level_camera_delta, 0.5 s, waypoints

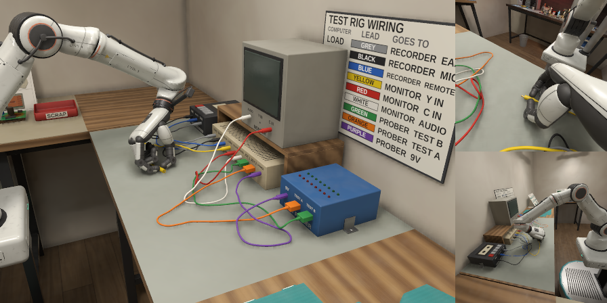R -201 522 1038, 26 92 -30, -77 1 -64, 0, tips 25 53 153, 26 78 155, 9 61 102, -14 57 91, -30 56 82. Base. Camera 519, 0 40 92, 100 0 0

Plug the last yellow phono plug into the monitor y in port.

R502477499t501510496i502492496m500500491r500501492l500502493
